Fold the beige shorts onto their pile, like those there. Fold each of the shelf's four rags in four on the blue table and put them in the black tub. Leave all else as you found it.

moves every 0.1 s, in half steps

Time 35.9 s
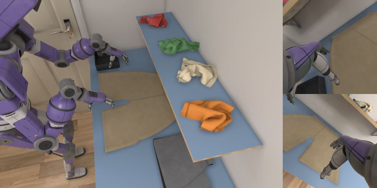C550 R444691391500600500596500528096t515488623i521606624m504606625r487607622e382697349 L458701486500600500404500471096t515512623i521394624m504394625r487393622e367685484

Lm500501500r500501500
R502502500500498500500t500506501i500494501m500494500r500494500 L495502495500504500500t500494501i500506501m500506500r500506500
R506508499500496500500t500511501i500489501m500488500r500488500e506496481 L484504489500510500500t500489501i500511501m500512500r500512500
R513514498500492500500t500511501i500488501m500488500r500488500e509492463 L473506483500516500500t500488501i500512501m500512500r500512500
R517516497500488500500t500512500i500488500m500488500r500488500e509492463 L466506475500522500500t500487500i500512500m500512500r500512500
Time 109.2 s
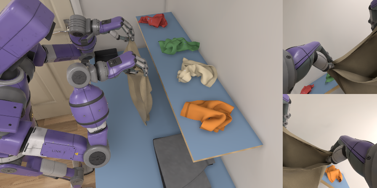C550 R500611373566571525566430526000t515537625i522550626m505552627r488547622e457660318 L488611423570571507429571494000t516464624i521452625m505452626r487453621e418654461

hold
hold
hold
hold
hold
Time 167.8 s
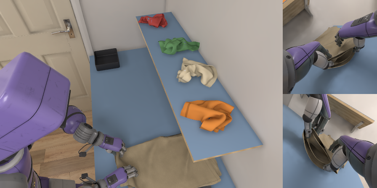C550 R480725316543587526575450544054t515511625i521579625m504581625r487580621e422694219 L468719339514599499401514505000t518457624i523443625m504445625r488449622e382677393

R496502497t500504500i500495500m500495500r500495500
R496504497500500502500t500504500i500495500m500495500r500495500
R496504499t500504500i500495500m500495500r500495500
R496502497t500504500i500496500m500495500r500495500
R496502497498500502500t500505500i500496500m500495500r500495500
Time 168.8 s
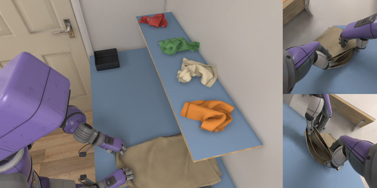C550 R478727315541588525576453545026t515524625i521565625m504565625r488565621e422693218 L468719339514599499401514505000t518457624i523443625m504445625r488449622e382677393

R498504498t500506500i500495500m500495500r500495500
R498502498t500506500i500495500m500495500r500495500
R499502496498500502500t500506500i500495500m500495500r500495500
R496504497t499505500i500495500m500495500r500495500
R496504497t499506500i500495500m500495500r500495500
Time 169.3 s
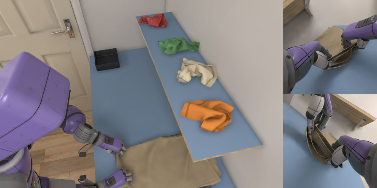C550 R478728314540589524576454546010t515532625i521558626m504558626r488557621e422693217 L468719339514599499401514505000t518457624i523443625m504445625r488449622e382677393

R496502497t500506500i500494500m500495500r500495500
R496502497500500502500t500506500i500494500m500494500r500495500
R496504497t500506499i500493499m500494499r500495500
R496504497t500507499i500492498m500493499r500495500
Rt500508499i500492498m500493499r500495500
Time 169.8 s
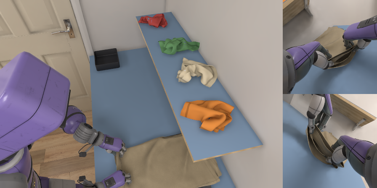C550 R477729313539589524576454546001t515537625i522554626m504552627r487550622e421693217 L468719339514599499401514505000t518457624i523443625m504445625r488449622e382677392

Rt501510497i499493498m500496498
Rt503527489i498483493m500491495
Rt505540479i497475488m501486492
Rt505543476i495474487m502485492
hold
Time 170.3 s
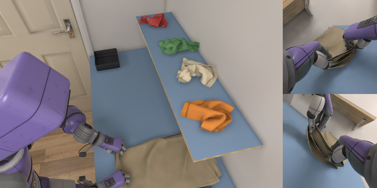C550 R477729313539589524576454546000t515540625i522553626m502551626r487547622e421693217 L468719339514599499401514505000t518457624i523443625m504445625r488449622e382677392

Ri496473486m502486492
Rt506542476i496472486
R500500498
R500496498498500502500m501485492 L500496500
R500490498 L502494502
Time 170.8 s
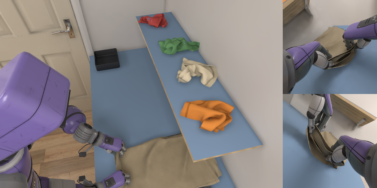C550 R477728313538589523577455546000t515540625i522553626m505551626r487547622e422693217 L468718338514599499401514505000t518457624i523443625m504445625r488449622e382677392

R502482498497500504500 L504492503500498498500
R505478497497502504500 L506490503
R507474497497502504500 L506490503498496498500
R505472497497502506500 L506490503499496496500
R505470497497502506500 L506488503501496496500
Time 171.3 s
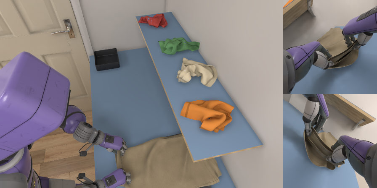C550 R478721312535591520579459546000t515540625i522553626m505551627r487547622e424693217 L470716339517599499401517502000t518457624i523443625m504445625r488449622e382677392

R504472499497502506500 L506488503501496496500
R504472499497502506500 L505488505
R505472497e518500503 L505488505500498498500
R505472497497500504500 L507490505501496496500
R505476495497500506500 L506492503
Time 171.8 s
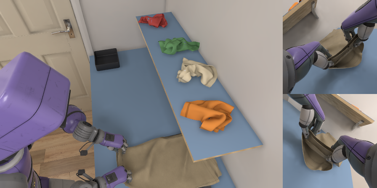C550 R479714312531593518581464546000t515540625i523553627m505551627r487547622e427693219 L472713340520598500402520499000t518457624i523443625m504446624r488449622e383678392

R503480496497502504500 L504492503500498498500
R501486496498502502500 L503494505
R503492496
hold
hold
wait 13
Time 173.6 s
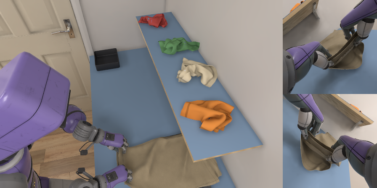C550 R479712312530594516582466546000t515540625i523553627m505551627r487547622e429694220 L472711340521598499402521499000t518457624i523443625m504446624r488449622e383678392

R508492500 L507494505503500496500
R516484503 L515484507501500494500
R525474507502502498500 L525476509501500492500
R531468510502504498500 L531472510502500490500
R537466511500504498500 L537468511500500488500e523496508
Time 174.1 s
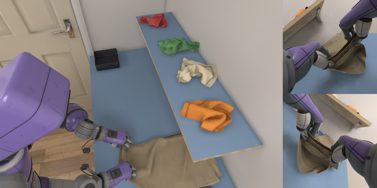C550 R485706314531594517583465544000t515540625i523553627m505551627r487547622e432695224 L478706342527596500404527499000t518457624i523442625m504446624r488449622e385678392

R543466512500502498500 L541466512500500488500
R544466514502502498500 L542466514500500488500
R544466514503504496500e540498528 L542468514500500488500
R544468514503504494500 L543470512501500486500i496524489
R546468515503502493500 L544470512501500486500
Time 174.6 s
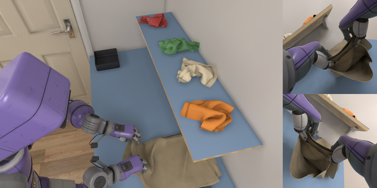C550 R497697318535592517583461541000t515540625i522553627m505551627r487547622e442694232 L490697345539592500408539499000t518457624i523442626m504446624r488449622e392678393

R546468513504502491500 L546470513500500488500
R544472512504502491500 L544472512500500490500t503464478r500501500
R544474512506500489500 L544474514500498488500
R546476513506500489500 L546476515500498488500
R548480513506500489500 L548480515500498488500
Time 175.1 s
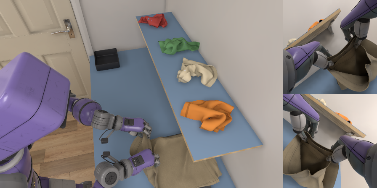C550 R510690321543588521579452538000t515540625i523553627m505552627r487547622e449693236 L503689349548588501412548498000t518456624i523442626m504446624r488450622e400679392

R550484515506502489500e527488509 L550486515500500488500e527498499
R550492515503502493500 L550494515502500490500
R552500516503500494500 L552500516501500494500
R552506514 L552504514499500496500
R552508514503500496500 L552508516
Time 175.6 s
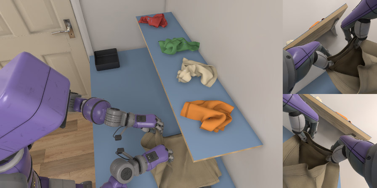C550 R525689325548585523576447536000t515540625i523553627m505552627r487547622e456690239 L518689353554584501416554498000t518456623i523442626m504446624r488450622e408679391

R552512514 L552512516501500496500
R552514514501500496500 L552514516
R550516513 L550516513
R550516513 L550518513500500498500
R550518513500500502500e527482517 L550518513500500500500
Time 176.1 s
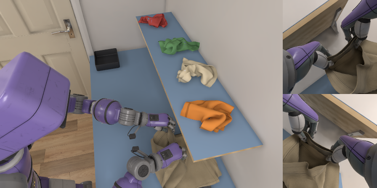C550 R539693329550584523576445536000t515540625i523553627m505552627r487547622e461687244 L532693357555583501417555498000t518456623i523442626m504446624r488450622e417680388

R550518515499500504500e531478518 L550518515499500506500
R550522515499500506500e530480522 L550520515499500508500
R548526513497500507500e528480526 L548526513500500508500
R546526513497500507500 L546526513500498508500
R546526513497500507500 L546528513500500508500
